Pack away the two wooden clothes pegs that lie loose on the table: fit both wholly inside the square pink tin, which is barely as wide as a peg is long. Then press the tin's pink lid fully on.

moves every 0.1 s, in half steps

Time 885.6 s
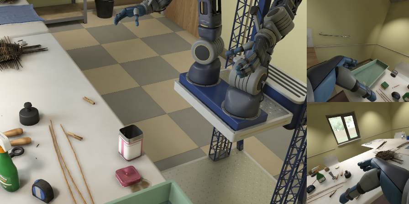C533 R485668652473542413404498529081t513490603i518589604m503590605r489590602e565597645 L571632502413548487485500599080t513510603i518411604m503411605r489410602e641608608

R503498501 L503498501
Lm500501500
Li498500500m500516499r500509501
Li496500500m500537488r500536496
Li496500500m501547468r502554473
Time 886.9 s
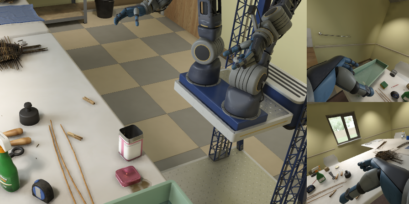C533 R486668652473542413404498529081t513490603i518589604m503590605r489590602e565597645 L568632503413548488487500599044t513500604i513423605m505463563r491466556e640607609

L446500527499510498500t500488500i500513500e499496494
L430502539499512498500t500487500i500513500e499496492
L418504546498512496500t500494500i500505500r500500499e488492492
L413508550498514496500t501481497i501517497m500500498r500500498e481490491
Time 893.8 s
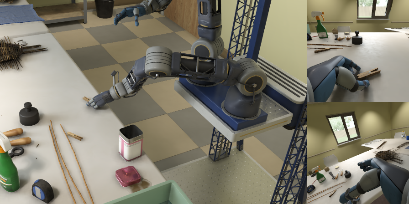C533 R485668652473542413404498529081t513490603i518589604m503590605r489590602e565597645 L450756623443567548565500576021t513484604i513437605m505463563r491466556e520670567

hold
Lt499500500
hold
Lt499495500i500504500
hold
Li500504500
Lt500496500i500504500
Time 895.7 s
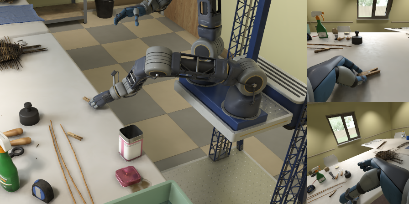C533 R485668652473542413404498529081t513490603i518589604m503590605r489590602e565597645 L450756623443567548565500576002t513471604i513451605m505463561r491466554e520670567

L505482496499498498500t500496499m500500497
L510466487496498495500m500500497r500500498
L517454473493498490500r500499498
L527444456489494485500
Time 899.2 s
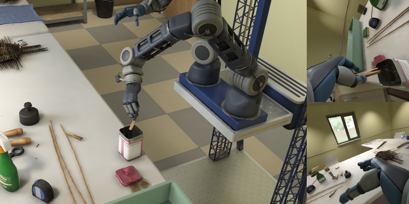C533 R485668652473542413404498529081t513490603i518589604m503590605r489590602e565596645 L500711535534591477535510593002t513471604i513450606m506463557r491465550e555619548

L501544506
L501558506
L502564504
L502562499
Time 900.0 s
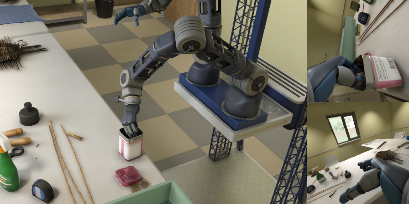C533 R485668652473542413404498529081t513490603i518589604m503590605r489590602e565596645 L500735536535591477535510593002t513471604i513450606m506463557r491465550e543632545

L503516501
L503508501
L502504499
Le499506492
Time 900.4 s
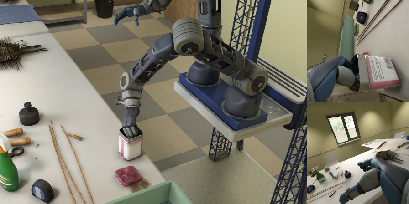C533 R485668652473542413404498529081t513490603i518589604m503590605r489590602e565596645 L500737536534591477535510593002t513471604i513450606m506463557r491465550e541634545

hold
L501498502
Lt501497499i501504499
Lt500499500i500501500
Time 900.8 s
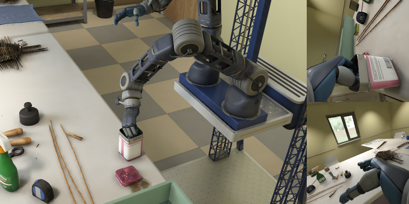C533 R485668652473542413404498529081t513490603i518589604m503590605r489590602e565596645 L499737536534591477535510593002t513471604i513450606m506463557r491465550e541635544

Lt500501500i500499500
Lt500503500i500497500
Lt500505500i500495500
hold
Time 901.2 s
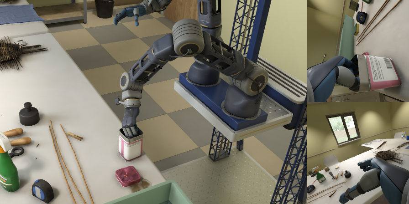C533 R485668652473542413404498529081t513490603i518589604m503590605r489590602e565596645 L499737536534591477535510593008t513475605i513446606m506463557r491465550e541635544

Lm500500502r500501502
Lm500501503r500501503
L502496499m500501504r500501504
L502484499i500501500
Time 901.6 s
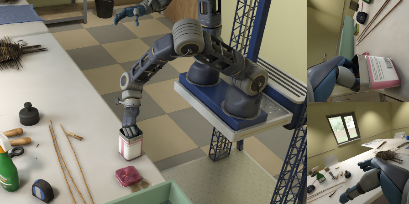C533 R485668652473542413404498529081t513490603i518589604m503590605r489590602e565596645 L499736536534591477535510593010t513477605i513444606m506464560r491466554e541634544

L501472502r500500502
L495458504502500504500t499500500m500500502
L490446507503500507500
L479444511508502514500
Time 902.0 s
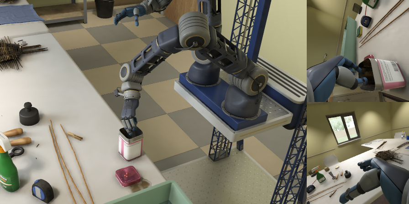C533 R485668652473542413404498529081t513490603i518589604m503590605r489590602e565596645 L498728537532592478535510593009t513477605i513445606m506464562r491466555e546629545

L467450519511504521500
L455466522514504527500
L447486525517504530500
L446506527518506532500
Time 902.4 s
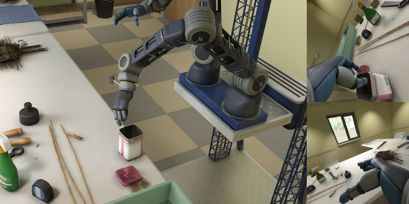C533 R485668652473542413404498529081t513490603i518589604m503590605r489590602e565596645 L487721542513598488536507593009t512477605i513445606m506464562r491466555e550624546

L447520529519506533500
L448532527519504533500e485524485
L448536527517504534500e480532483
L446540527517506534500
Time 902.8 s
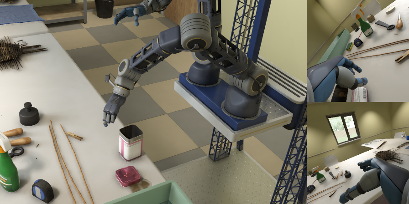C533 R485668652473542413404498529081t513490603i518589604m503590605r489590602e565596645 L473729549484599503539503592009t512477605i513445606m506464562r491466555e547629543

L446542527519506533500
L446544526518504532500
L446546527516504532500
L454546524515506530500
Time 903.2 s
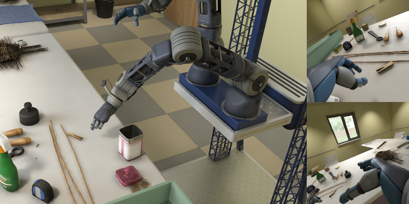C533 R485668652473542413404498529081t513490603i518589604m503590605r489590602e565596645 L460739556462591517542501591009t512477605i513445606m506464562r491466555e540639540

L460542519513504525500
L471532514510502518500
L483520512507502512500
L493508503
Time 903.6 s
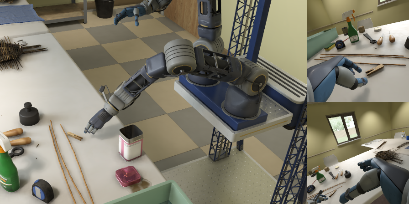C533 R485668652473542413404498529081t513490603i518589604m503590605r489590602e566596645 L454746559452584524544499590009t512477605i513445606m506464562r491466555e536649537

Le501510491
hold
hold
hold
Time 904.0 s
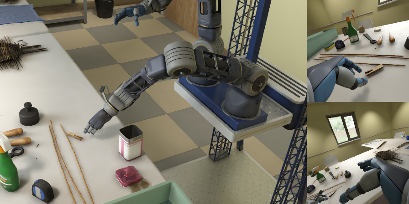C533 R485668652473542413404498529081t513490603i518589604m503590605r489590602e566597645 L453746559452584524544500590009t512477605i513445606m506464562r491466555e536650536

hold
hold
L502498499
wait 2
L495502498t500507500i499493500
L484508498501502502500
L472514497501506502500
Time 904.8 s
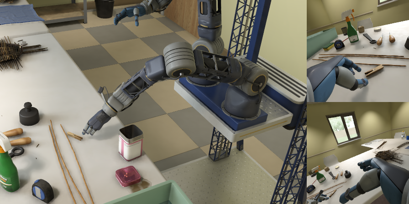C533 R485668652473542413404498529081t513490603i518589604m503590605r489590602e566597645 L452747558452584524545500590016t512481605i513440606m506464562r491466555e535652536

L463520496500506500500
L466524497498506501500
L477522497
L488520498500502500500
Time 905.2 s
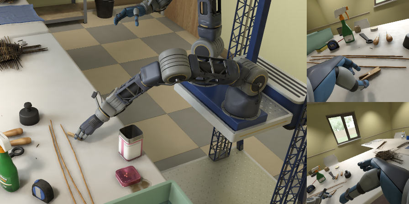C533 R485668652473542413404498529081t513490603i518589604m503590605r489590602e566597645 L445752557452584526548500588020t512483605i512438606m506464562r491466555e532658537

L498518501
L500514500
L502508499
hold
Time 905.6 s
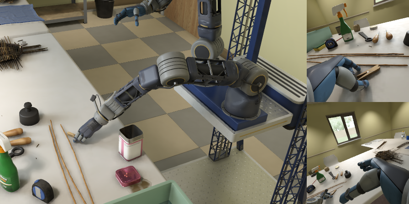C533 R485668652473542413404498529081t513490603i518589604m503590605r489590602e566597645 L444755557452584526549500587020t512484605i512438606m506464562r491466555e531661537

L503502501
Li500499499
hold
Lt500494500i500506500
Lt500495500i500504500
Lt500495500i500504500
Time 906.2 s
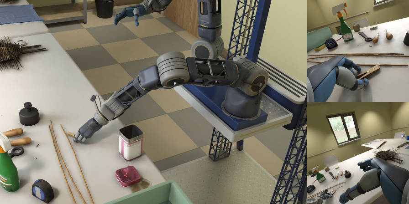C533 R485668652473542413404498529081t513490603i518589604m503590605r489590602e566597645 L444756557452584526549500587015t513480605i513441605m506464562r491466555e531661537

Lt499495500i500506500
Lt499495500i500505500
Lt499495500i500505500
Lt499495500i500506500
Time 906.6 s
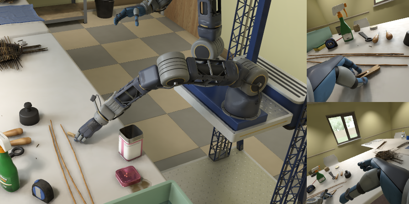C533 R485668652473542413404498529081t513490603i518589604m503590605r489590602e566597645 L444756557452584526549500587008t513476605i513446606m506464562r491466555e531661537

Lt499495500i500506500
Lt499494500i501506500
Lt499494500i501507500
Lt499497499i500503499
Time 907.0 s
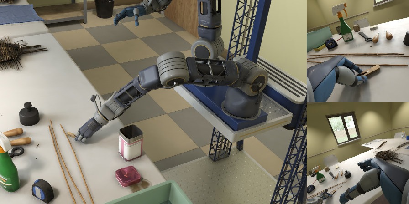C533 R485668652473542413404498529081t513490603i518589604m503590605r489590602e566597645 L444755557452584526549500587003t514472606i513450606m506464562r491466555e531661537

Lt500493497i501507497m500500499r500500499
Lt500490496i502510496m500500497r500500497
L503494501
L506482498499500498500m500500497
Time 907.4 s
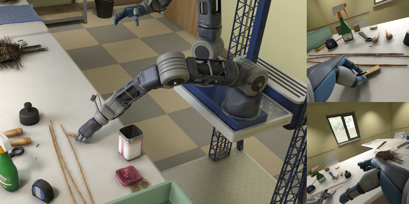C533 R485668652473542413404498529081t513490603i518589604m503590605r489590602e566597645 L444755557453584526549500587001t513472605i514451606m506464560r491466552e531661537

L514464496498498494500t500491498i501508498m500500497r500500498
L523448492493498490500t500494498i500506498r500500498e518448506
L538436488490496482500t500495499m500500498e524432511
L551426482488494477500m500499499r500499499e531418517
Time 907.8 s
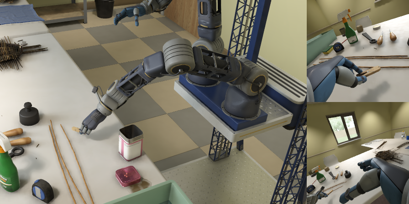C533 R485668652473542413404498529081t513490603i518589604m503590605r489590602e566597645 L451743555461590520546500589002t513472605i513451606m506464557r491466550e535650539

L559424481484496474500t501494499
L565428479483494470500
L567432478482492468500t501491497i501507498
L567436478484494468500m500500499r500500499
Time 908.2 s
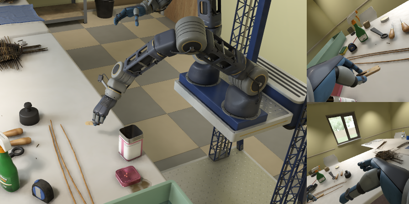C533 R485668652473542413404498529081t513490603i518589604m503590605r489590602e565596645 L465728549482598507542502591002t513472605i513451606m506463557r491465550e543632544

L569440477484494468500t501490497i501508497m500500498r500499499
L569444477481494467500i502510497r500499498
L568448475481494467500m500500498
L568452475482492468500m500500498r500499498
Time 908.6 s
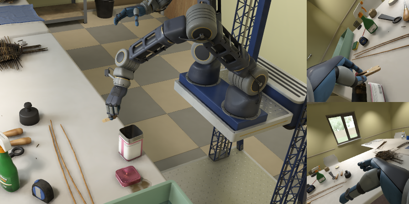C533 R485668652473542413404498529081t513490603i518589604m503590605r489590602e565596645 L481716543506600493538504592002t513471605i514451606m506463554r491464548e551622547

L568458475482492468500
L564466477482494468500e517486504
L559476479486494471500
L551484482488494477500t501493498i500507498
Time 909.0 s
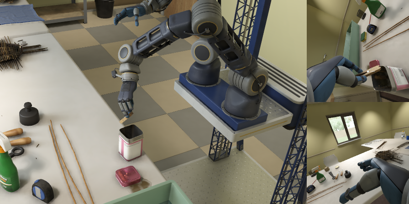C533 R485668652473542413404498529081t513490603i518589604m503590605r489590602e565597645 L494710539527595483535507593002t513472605i514451606m506463553r491463547e555618549

L536492489490496482500t501495498i500505498m500500501r500501501
L523498492493498490500m500500502r500501502
L512500497496500495500m500500503r500501503
L504500500499500498500t501494499
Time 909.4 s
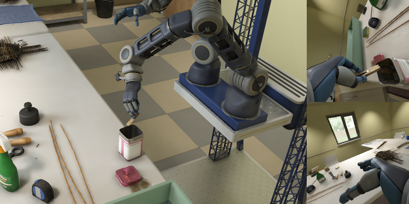C533 R485668652473542413404498529081t513490603i518589604m503590605r489590602e566597645 L500709537535591478534509593002t514472604i513450606m506463556r491465549e555618549

hold
L502498499
L502500499
L503510501
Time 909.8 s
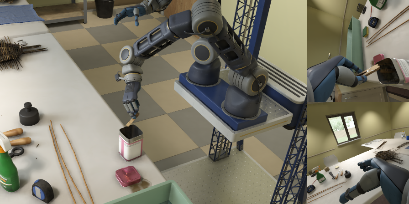C533 R485668652473542413404498529081t513490603i518589604m503590605r489590602e566597645 L500710536536591479534508594002t514472605i513450606m506463556r491465550e555618549

L503526501
L500544500
L500558500
L502564499
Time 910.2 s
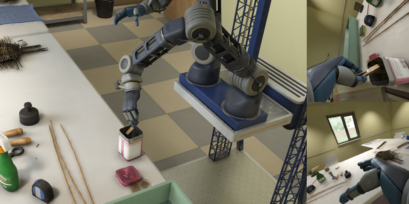C533 R485668652473542413404498529081t513490603i518589604m503590605r489590602e565597645 L500721536536591479534508594002t514472605i513450606m506463556r491465550e550623548

L502562499
L502556499
L500548500
L500536500
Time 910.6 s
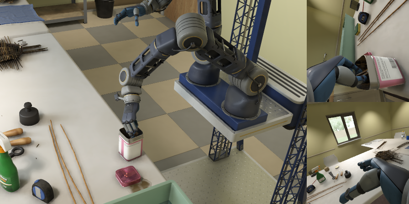C533 R485668652473542413404498529081t513490603i518589604m503590605r489590602e566597645 L499733536536591479534508594002t514472605i513450606m506463556r491465550e544630547

L502526499
L502518499
L503510501
hold
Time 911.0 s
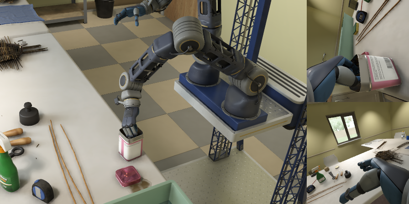C533 R485668652473542413404498529081t513490603i518589604m503590605r489590602e566597645 L500737536536591479534508594002t514472605i513450606m506463556r491465550e541633546

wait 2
L500498500t500497499i501503499
Lt500501500i500501500
Lt500502500i500498500
Lt500504500i499496500
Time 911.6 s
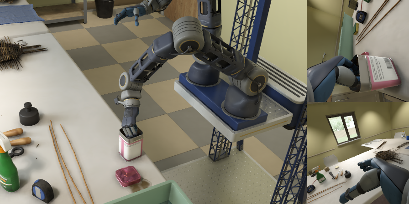C533 R485668652473542413404498529081t513490603i518589604m503590605r489590602e566597645 L499737536536591479534508594004t514473605i513449606m506463556r491465550e541633546

Lt500505500i500494500m500500501r500501501
Lt499503500i499496500m500500502r500501503
Li500498500m499499503r500501504
Lm499500502r500501504
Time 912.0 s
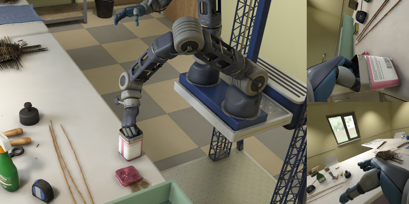C533 R485668652473542413404498529081t513490603i518589604m503590605r489590602e566597645 L499737536536591479534508594011t513477605i513444606m506463558r491466553e541633546

L503492501m500500502
L503480501m500500502
L501464497501500502500
L502452495502502504500
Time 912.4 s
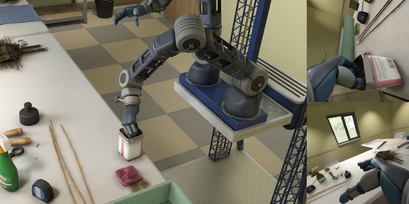C533 R485668652473542413404498529081t513490603i518589604m503590605r489590602e566597645 L499733536535591479534508594011t513477605i513444606m505462560r491466555e543631547

L504448489505506507500m500500501e541460489
L506448482509510511500
L507458475513514516500
L507472471516516522500m500501501
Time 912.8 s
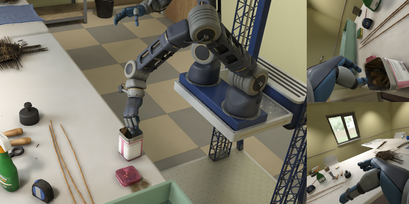C533 R485668652473542413404498529081t513490603i518589604m503590605r489590602e565596645 L500722532526595483541505591011t513477605i513444606m505463561r491466555e555621544

L509482466518518523500
L509486466519520524500
L509492466519520524500
L508500464519520524500
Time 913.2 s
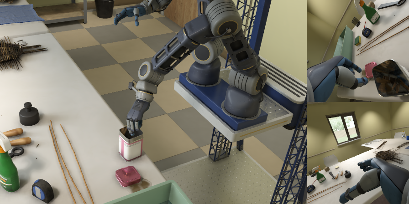C533 R485668652473542413404498529081t513490603i518589604m503590605r489590602e565596645 L501720525507600495553501585010t513477605i513444606m505463562r491466555e568614539

L508508464519518524500
L508514464518518523500
L509522466518520523500e543522434
L509528466519520524500
